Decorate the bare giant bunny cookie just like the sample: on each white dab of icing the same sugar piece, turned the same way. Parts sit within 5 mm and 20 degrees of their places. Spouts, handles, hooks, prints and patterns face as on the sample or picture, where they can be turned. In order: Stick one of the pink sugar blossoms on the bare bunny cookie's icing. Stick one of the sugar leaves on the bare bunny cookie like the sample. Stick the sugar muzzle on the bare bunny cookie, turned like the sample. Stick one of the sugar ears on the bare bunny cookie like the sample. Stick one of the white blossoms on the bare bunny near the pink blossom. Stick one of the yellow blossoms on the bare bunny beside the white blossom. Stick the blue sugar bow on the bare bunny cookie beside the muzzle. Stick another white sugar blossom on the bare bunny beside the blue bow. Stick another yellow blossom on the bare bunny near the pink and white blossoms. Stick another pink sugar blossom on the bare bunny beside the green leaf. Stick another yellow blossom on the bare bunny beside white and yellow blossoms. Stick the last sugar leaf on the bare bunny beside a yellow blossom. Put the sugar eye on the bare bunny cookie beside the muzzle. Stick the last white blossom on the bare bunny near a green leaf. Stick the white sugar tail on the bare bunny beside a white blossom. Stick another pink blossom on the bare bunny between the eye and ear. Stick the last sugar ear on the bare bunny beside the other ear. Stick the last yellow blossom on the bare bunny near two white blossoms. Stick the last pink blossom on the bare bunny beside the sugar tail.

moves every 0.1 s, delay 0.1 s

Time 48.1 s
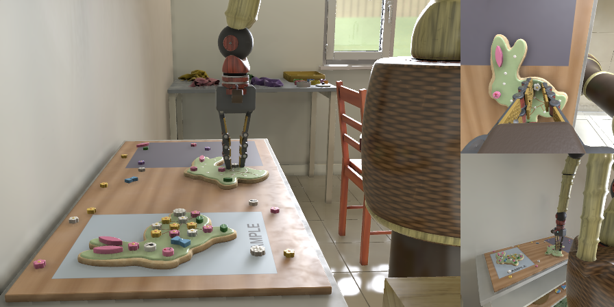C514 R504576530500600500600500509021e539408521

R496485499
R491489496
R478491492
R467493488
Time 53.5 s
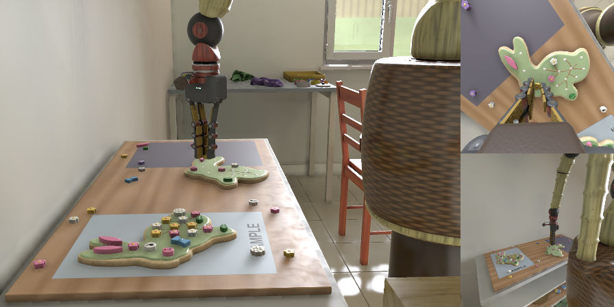C514 R489569527499600499578500438014e537406516

R517501506501506500500
R508500503
R504500501
hold
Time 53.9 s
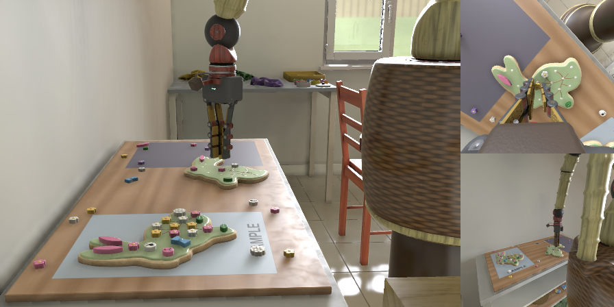C514 R497570530499600500572501430014e539405518

hold
hold
R501503501500498500500
R502508501500497500500
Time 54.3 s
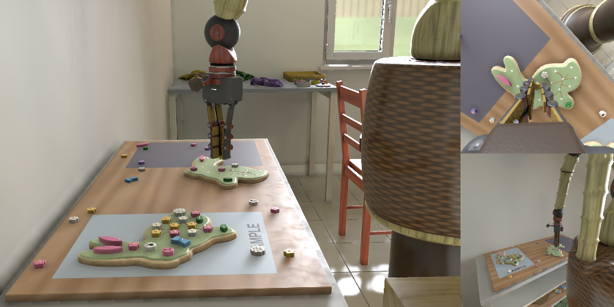C514 R497570530500600500572501431014e539405518

R502510501499497500500
R501508501
R501507500500499500500
R502505500500500500505
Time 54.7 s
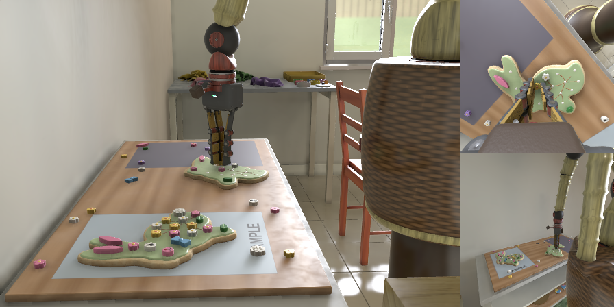C514 R497575530500600499574500433014e537408519

hold
hold
hold
Re491502501
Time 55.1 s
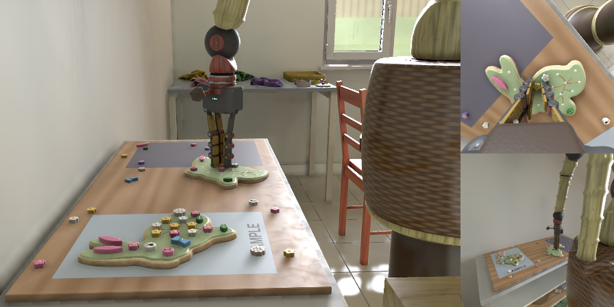C514 R497576530500600500574500433019e536410520

hold
hold
hold
hold
R501492500
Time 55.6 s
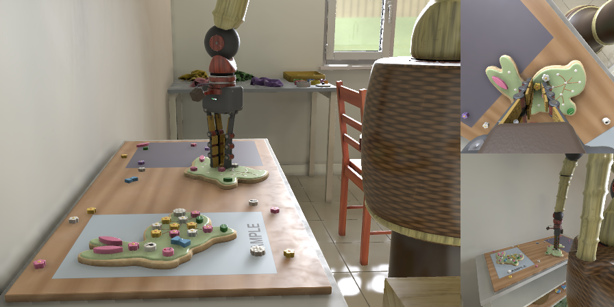C514 R497576530500600500574500433019e536409520

R500487500500500500507
R496485499
R490488497500499500500
R478491493
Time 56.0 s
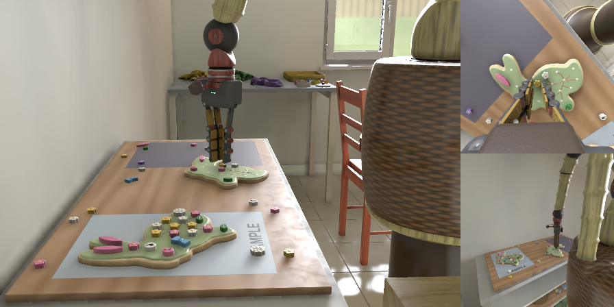C514 R496573529500600500574500433019e537407519

R467493489500499500500
R457495486500499500500
R452496484500498500500
R451497484
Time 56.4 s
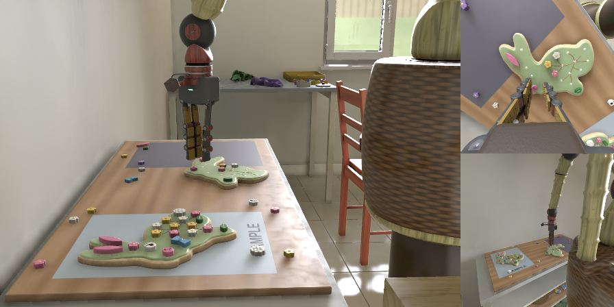C514 R481570525500600500576500434026e533409515

R451497484500498501500
R451498484500498501500
R451499484500498501500
R455501485
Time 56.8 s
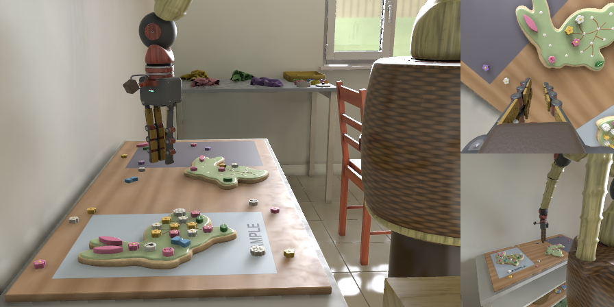C514 R460570518501600500577500437026e525416510

R462502487499499501500
R473504491499499501500
R484505495
R494503498
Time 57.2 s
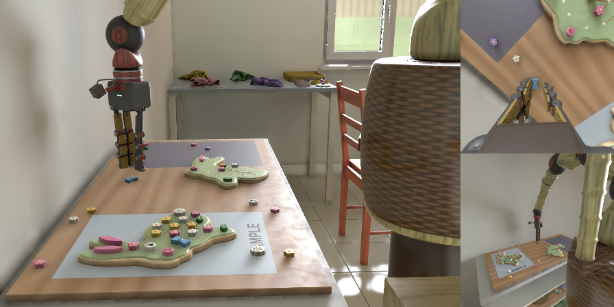C514 R445572513501600500578499438026e518425507

hold
hold
hold
hold
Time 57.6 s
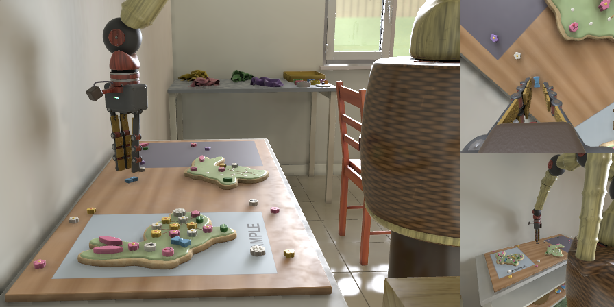C514 R444573512500600500578500438026e517427506

R502504502500498500500
R502509503500496500500
R503511502500496500500
R501509501500498501486
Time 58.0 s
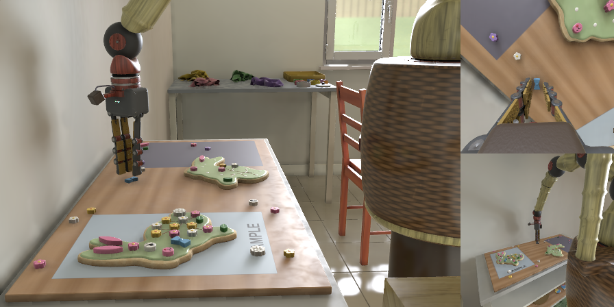C514 R444576513501600500580499441026e517429507

R502507500
R501505501
R501502501
hold
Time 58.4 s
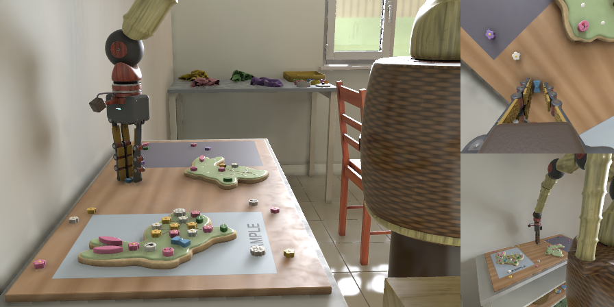C514 R444579513500600500581500441026e516431507

hold
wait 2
R501498500500500500495
hold
hold
